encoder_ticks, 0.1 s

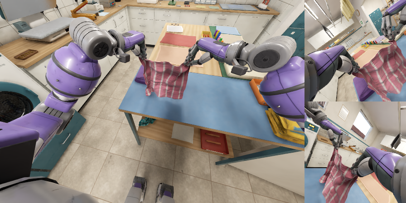R joints 66 45 -39 114 71 -47 6, 516 -48 265, 27 47 -84, 59 61 53, 0, tips 15 43 124, 23 50 126, 4 50 125, -13 47 122. L joints 52 37 -19 128 36 -77 24, 519 141 267, 44 -15 -89, -83 31 -46, 0, tips 12 -44 125, 22 -48 125, 1 -50 127, -13 -47 122. Torso joints 496. Base. Camera 121 16 501, 58 13 -80, 21 -98 0
2795,2559,1601,3345,2856,1508,2113,0,15,43,124,23,50,126,4,50,125,-13,47,122,2642,2472,1832,3507,2452,1171,2322,0,12,-44,125,22,-48,125,1,-50,127,-13,-47,122,496,0,0,2048

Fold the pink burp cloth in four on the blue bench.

2798,2579,1623,3330,2875,1510,2114,0,19,68,112,19,33,118,5,42,121,-13,48,122,2696,2437,1800,3477,2442,1139,2329,0,18,-73,112,19,-32,117,4,-39,121,-13,-47,122,496,0,0,2048
